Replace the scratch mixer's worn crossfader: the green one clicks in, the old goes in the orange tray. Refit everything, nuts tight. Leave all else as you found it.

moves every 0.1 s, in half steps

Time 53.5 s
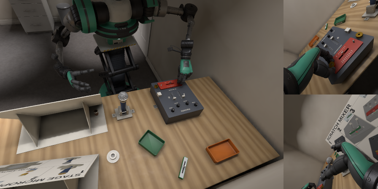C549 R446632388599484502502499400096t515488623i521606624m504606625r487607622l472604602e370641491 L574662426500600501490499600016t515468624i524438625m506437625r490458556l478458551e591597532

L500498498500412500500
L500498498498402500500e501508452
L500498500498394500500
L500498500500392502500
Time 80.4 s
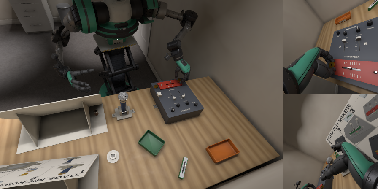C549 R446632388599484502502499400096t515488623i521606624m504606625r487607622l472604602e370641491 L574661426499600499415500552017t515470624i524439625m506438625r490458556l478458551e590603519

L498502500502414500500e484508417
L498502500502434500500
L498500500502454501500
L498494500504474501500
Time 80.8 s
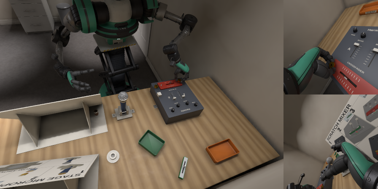C549 R446633388599484502502499400096t515488623i521606624m504606625r487607622l472604602e370641491 L574660425500600499401500511017t515470624i524439625m506438625r490458556l478458551e588605506

L498488500
L500484502502502500500
L502486501500512500500
L507490504500530500500
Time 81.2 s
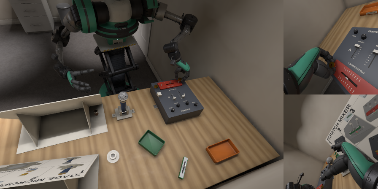C549 R446632388599484502502499400096t515488623i521606624m504606625r487607622l472604602e370641491 L575658425500600500401500516017t515470624i524438625m506438625r490458556l478458551e588604505

L514494507500552500500
L523496509500576500500
L527498510500594498500
L528496512500600498500
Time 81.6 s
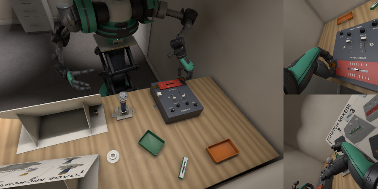C549 R446632388599484502502499400096t515488623i521606624m504606625r487607622l472604602e370641491 L579657427500600501426500567017t515470624i524439625m506438625r490458556l478458551e591601521

L526496512500594498500
L520496507498574500500
L515498505498550500500
L509498502498526500500
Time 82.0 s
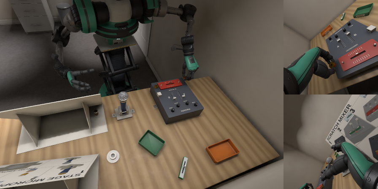C549 R446632388599484502502499400096t515488623i521606624m504606625r487607622l472604602e370641491 L583657429501600500466500594017t515470624i524439625m506438625r490458556l478458551e591598535

hold
hold
hold
L498514500
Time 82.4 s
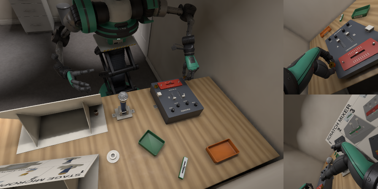C549 R446632388599484502502499400096t515488623i521606624m504606625r487607622l472604602e370641491 L583657429500600500467500594017t515470624i524438625m506438625r490458556l478458551e591598536

L496528501
L496530499
L498524499t500488497i499506498m500505498r500499500
L498518500t500496499i500502499m500502499
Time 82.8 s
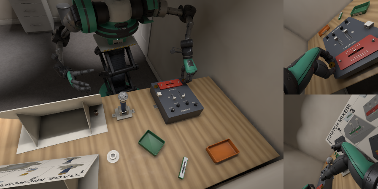C549 R446632388599484502502499400096t515488623i521606624m504606625r487607622l472604602e370641491 L583663429500600500467500594017t515470624i524438625m506438625r490458556l478458551e591600535

L498514500t500501500i500499500m500499500r500501500
L500508500t500501500i500499500m500499500r500501500
Lt500502500i500498500m500498500
Lt500502500i500497500m500498500
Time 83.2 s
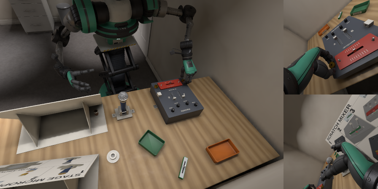C549 R446632388599484502502499400096t515488623i521606624m504606625r487607622l472604602e370641491 L583664429500600500467500594022t515472624i524436625m506436625r490458556l478458551e591601534

Lt500506500i500493500m500494500r500500501l500501501
Li500493500m500494500r500502503
Lt500503500r500501506l501502505
L498496500l501501503
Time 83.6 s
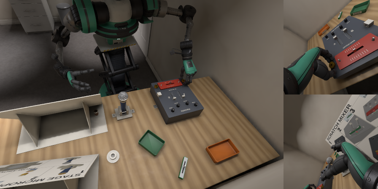C549 R446632388599484502502499400096t515488623i521606624m504606625r487607622l472604602e370641491 L583664429500600500467500594033t515477624i524429625m506429625r490460561l478460554e591601534

L498482500i499499500m501499500r500500503l500501503
L500466502r500500502l501502503
L500460502r500500502
L500462500r500500502l501501502
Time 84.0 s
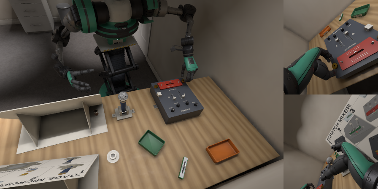C549 R446632388599484502502499400096t515488623i521606624m504606625r487607622l472604602e370641491 L583658429500600500467500594034t515477624i523428625m507429625r490460564l479462557e591599535

L500476500r500500502l500500501
Lr500500502
Ll500499501
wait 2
Lt500504501i500495501m499504498
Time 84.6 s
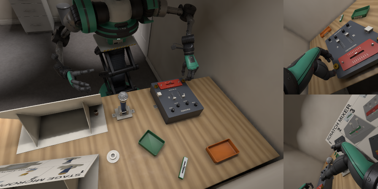C549 R446632388599484502502499400096t515488623i521606624m504606625r487607622l472604602e370641491 L583656429500600500467500594034t515477624i523428625m507429625r490460566l479461559e591599536

Lt500514502i498484502m498517487
Lt500526501i495473500m499526469
Lt500529498i493473497m501522460l500500501
Lt500521497i494482496m501510469
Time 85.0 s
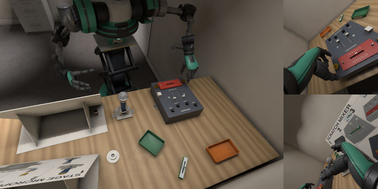C549 R446632388599484502502499400096t515488623i521606624m504606625r487607622l472604602e370641491 L583656429500600500467500594058t515501625i519402626m505455595r490460566l479461559e591599536

Lm501502481
Lm500500491
Lm500500495
Lt500501500
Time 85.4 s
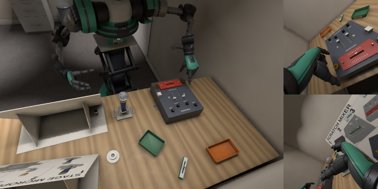C549 R446632388599484502502499400096t515488623i521606624m504606625r487607622l472604602e370641491 L583656429500600500467500594071t515512623i515394623m506457575r490460566l479461560e591599536

Lt500496501i499504501
L489500497t500489501i499513502e502492491
L473500490t500488501i500518497e503496485
L453500483t500488501i500514495
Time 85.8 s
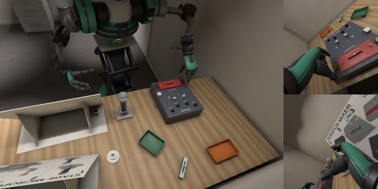C549 R446632388599484502502499400096t515488623i521606624m504606625r487607622l472604602e370641491 L580656428500600500467500594057t515504624i515408625m506457574r490460566l479461560e591598534

L433500477i500505497
L422504474i500502496
L419502472t500500497
L432506475t500497495i500502497
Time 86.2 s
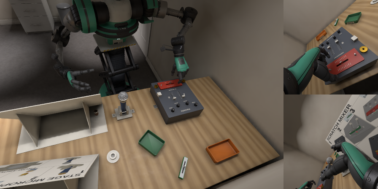C549 R446632388599484502502499400096t515488623i521606624m504606625r487607622l472604602e370641491 L565657423500600500467500594045t515496625i515415619m506457574r490460566l479461560e591601524

L450514481498500500500t500497495
L471522491t500496495i500501500
L487526497t500496501i500505499m500500499r500500499l500500499
L496520499t500500499i500500499m500499500r499500500l501500500
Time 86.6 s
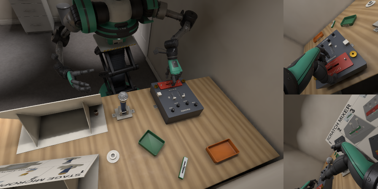C549 R446632388599484502502499400096t515488623i521606624m504606625r487607622l472604602e370641491 L557661420500600499467501594039t515491620i515417618m506457574r490460566l479461560e590604519

Lt500501498i500498500m500499500r500500501e501496498
L500502500t500501495m500500501r500500501
Lt500500497
hold
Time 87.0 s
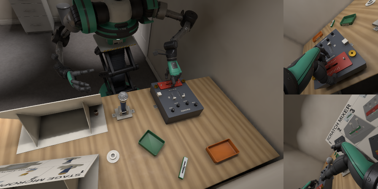C549 R446632388599484502502499400096t515488623i521606624m504606625r487607622l472604602e370641491 L557662420500600499467501594041t515491616i515415618m506456575r490460566l479461560e590603518

L502506500
L502516500m500500499
L500520500500502500500
L500518500
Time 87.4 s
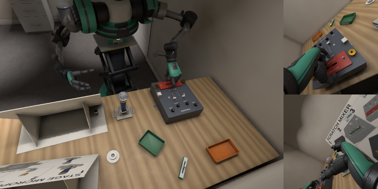C549 R446632388599484502502499400096t515488623i521606624m504606625r487607622l472604602e370641491 L557665420500600499467501595040t515491616i515415618m506456574r490460566l479461560e590604518

L500516500
L500514500
L500510500
hold
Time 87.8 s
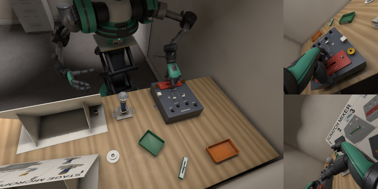C549 R446632388599484502502499400096t515488623i521606624m504606625r487607622l472604602e370641491 L557667420500600499468501595040t515491616i515415618m506456574r490460566l479461560e590605518

hold
L502512500t501499499i500501498
L502514500t501495493i500505493
L502518500t501495493i500505493
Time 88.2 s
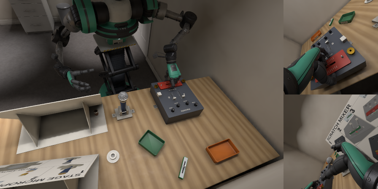C549 R446632388599484502502499400096t515488623i521606624m504606625r487607622l472604602e370641491 L557667420500600500468500595038t515490614i515417615m506456574r490460566l479461560e590605518

L501516498t501495494i501505493
Lt500497502i501505501r500500499
Lt500487502i501513501m500500501r500500497l500500498
Lt501478499i503521498m500500497l500500497
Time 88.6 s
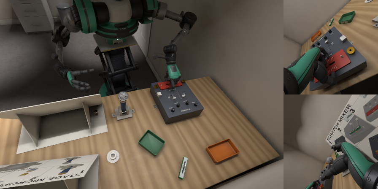C549 R446632388599484502502499400096t515488623i521606624m504606625r487607622l472604602e370641491 L557668420500600499468501595034t515487611i515420612m506456572r490460565l479461559e590606518

Lt502476496i504523494m500500497r500500497
L502504501t502476493i504523492m500500497r500500497l501500497
L500498502t502479495i503519494m500500497r500500497
L500492502t501483496i502515495r500500497l501499498
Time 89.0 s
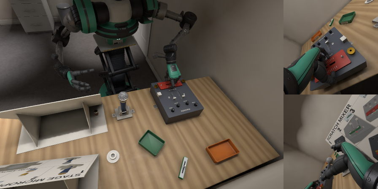C549 R446632388599484502502499400096t515488623i521606624m504606625r487607622l472604602e370641491 L557667420500600499468501595032t515485611i516421612m506456568r490460561l479461555e590606518

L500488500t501488498i501512497m500500497r500500497l500499498
L500482500
L500480500t501486497i501514496m500499499r500499499
L500480500t501485497l500499499
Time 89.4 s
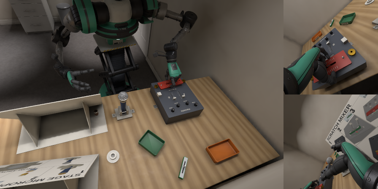C549 R446632388599484502502499400096t515488623i521606624m504606625r487607622l472604602e370641491 L557664420500600499468501595032t516485611i516421612m506456565r490460559l479460553e590605518

L500480500
L502478501t501483496i502515495r499499499
L504474499
L502468500t500483495i502515495m500500499r500499499
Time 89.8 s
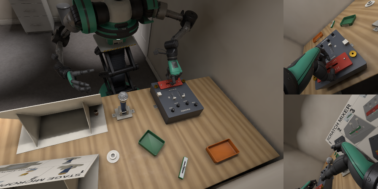C549 R446632388599484502502499400096t515488623i521606624m504606625r487607622l472604602e370641491 L557660420500600499468501595013t516473609i517434608m506455565r490459558l479459553e590603519

L499476502t501489492i502509493r500499499
L499486502t500511499i500501501m500501509r500501508l500502507
L500496500t500509500i500502502
Lt501505502
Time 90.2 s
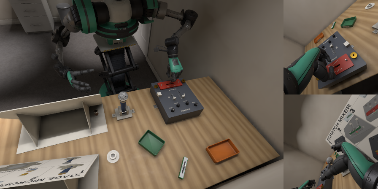C549 R446632388599484502502499400096t515488623i521606624m504606625r487607622l472604602e370641491 L557656420500600499468501595011t517474606i518439607m506457572r490460564l479461558e591602519

Lt500499501i500504501
Lt501496500i501505500
Lt500495500i500505500
Lt500495500i500505500
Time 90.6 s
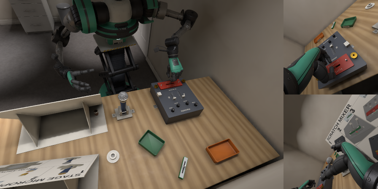C549 R446632388599484502502499400096t515488623i521606624m504606625r487607622l472604602e370641491 L557657420500600499468501595005t517471606i519444608m506456574r490460566l478461560e591602519

Lt500495500i501505500
Lt500496500
Lt500496500
Lt500499500i499493500
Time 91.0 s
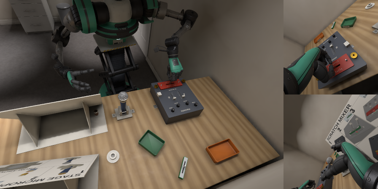C549 R446632388599484502502499400096t515488623i521606624m504606625r487607622l472604602e370641491 L557657420500600499468501595000t517465607i520449608m506456574r490460566l478461560e591602519

L500508500t500506500i498486499
L502518500t500512500i498482500
L502522500t499516501i498482500
L502520500t498517504i497483504
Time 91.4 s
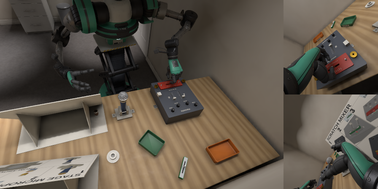C549 R446632388599484502502499400096t515488623i521606624m504606625r487607622l472604602e370641491 L557660420500600499468501595017t517475607i517430608m506456574r490460566l478461560e590603519

L500512500t497515509i498485509
L500504500
hold
Lt500502501
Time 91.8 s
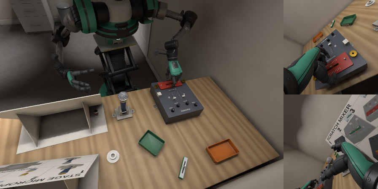C549 R446632388599484502502499400096t515488623i521606624m504606625r487607622l472604602e370641491 L558661420500600499468501595040t514490616i515415617m506456574r490460566l478461560e590604519

L500502500
L498512500
L496520501
L498522500
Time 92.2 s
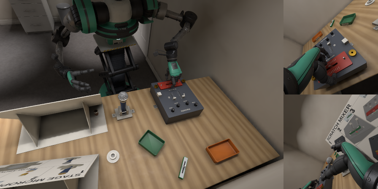C549 R446632388599484502502499400096t515488623i521606624m504606625r487607622l472604602e370641491 L557664420500600499468501595040t515491616i515415617m506456574r490460566l478461560e590605518

L498518500500498500500
L499516502
L500514502
hold
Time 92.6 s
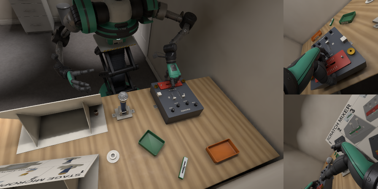C549 R446632388599484502502499400096t515488623i521606624m504606625r487607622l472604602e370641491 L557667420500600499467501594041t515491615i515415617m506456574r490460566l478461560e590606518

Lt500500501
hold
hold
L502510500t501495493i500505493
L502514500
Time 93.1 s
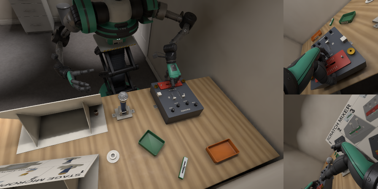C549 R446632388599484502502499400096t515488623i521606624m504606625r487607622l472604602e370641491 L557667420500600500467500594038t515490614i515417615m506456574r490460566l478461560e590606518

L502514500t501495493i500505492
L500510500t499497502i500505501
Lt500488502i501513501m500500499r500500497l501499498
Lt501479499i503520498m500500497
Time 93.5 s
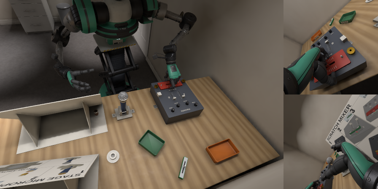C549 R446632388599484502502499400096t515488623i521606624m504606625r487607622l472604602e370641491 L557668420500600499467501594034t515487611i515420612m506456573r490459565l479461559e590607518

Lt502476496i503522495r500500497l501500497
L500510502t502481497i503518497m500500497r500500497l500500498
L500504502t501485498i502514498m500500497l500500498
L500498502t501487499i502512499m500500497r500500497l500500498
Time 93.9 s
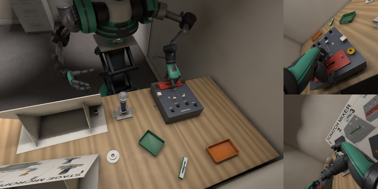C549 R446632388599484502502499400096t515488623i521606624m504606625r487607622l472604602e370641491 L557667420500600498467502594032t515486612i515420612m506456568r490460562l479460556e590607518

L500492500t501491500i501509500r500499498l500499498
L500486500t501496500i501505500m500499500
L500482500t500499500i500503499m500500502r500499501
L500480500t500498499m500500503l501500501
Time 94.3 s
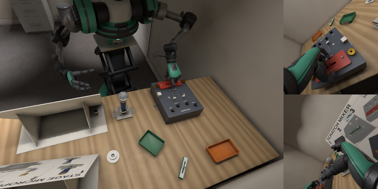C549 R446632388599484502502499400096t515488623i521606624m504606625r487607622l472604602e370641491 L557665420500600499467501594032t515485613i516421613m506456567r490459560l478459554e590606518

L500480500t500496499i500503499
L500480500t500495499i500504499
L500478500t500494498i501505498
L500476500i501505498
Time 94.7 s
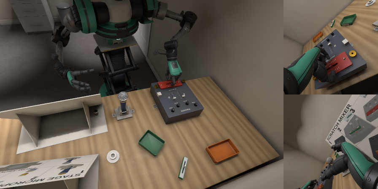C549 R446632388599484502502499400096t515488623i521606624m504606625r487607622l472604602e370641491 L557661420500600499467501594026t515481612i516425612m506456569r490458561l479460555e590605519

L500476500t501497498m500500499
L500478502t501505497i500495497m500500505r500501505l500501504e502486500
L500486502t501503496i500498497
Li501505498r500501504
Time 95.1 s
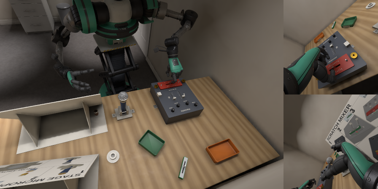C549 R446632388599484502502499400096t515488623i521606624m504606625r487607622l472604602e370641491 L557656420500600499467501594027t516482608i516424609m506456573r490459565l479461558e591602519

Lt500499498i501506499
Lt500495499i500506499
Li500505500
Li501505500
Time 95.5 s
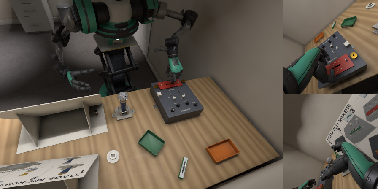C549 R446632388599484502502499400096t515488623i521606624m504606625r487607622l472604602e370641491 L557656420500600499467501594020t516479606i517432608m506456574r490460566l479461559e591602519

Lt501498500i501505500
Lt501496501i501505500
Li500505500
Lt500496500i500505500
